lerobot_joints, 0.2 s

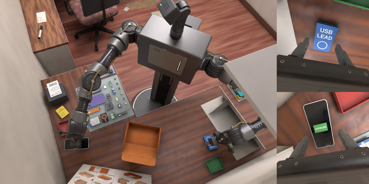R joints 88 10 -125 34 -67 19 0, 694 -307 58, 6 -12 -99, -86 -50 1, 83. L joints 95 76 -123 121 -65 -5 -4, 316 455 45, -10 -10 -99, 70 -71 0, 71. Torso joints 786. Base. Camera 835 137 1352, -42 -18 -89, -44 90 3
{"right_j1.pos": 87.5, "right_j2.pos": 10.1, "right_j3.pos": -124.8, "right_j4.pos": 34.4, "right_j5.pos": -66.6, "right_j6.pos": 19.4, "right_j7.pos": 0.4, "right_grip.pos": 75, "left_j1.pos": 94.9, "left_j2.pos": 76.2, "left_j3.pos": -123.0, "left_j4.pos": 121.2, "left_j5.pos": -65.2, "left_j6.pos": -5.4, "left_j7.pos": -3.6, "left_grip.pos": 65, "t1.pos": 785.6, "forward.pos": 0.0, "left.pos": 0.0, "turn_left.pos": 0.0}

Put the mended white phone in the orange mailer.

{"right_j1.pos": 84.5, "right_j2.pos": 7.2, "right_j3.pos": -128.6, "right_j4.pos": 25.7, "right_j5.pos": -64.5, "right_j6.pos": 23.8, "right_j7.pos": -2.4, "right_grip.pos": 75, "left_j1.pos": 95.2, "left_j2.pos": 76.4, "left_j3.pos": -122.9, "left_j4.pos": 121.4, "left_j5.pos": -65.6, "left_j6.pos": -5.2, "left_j7.pos": -3.5, "left_grip.pos": 65, "t1.pos": 783.4, "forward.pos": 0.0, "left.pos": 0.0, "turn_left.pos": 0.0}
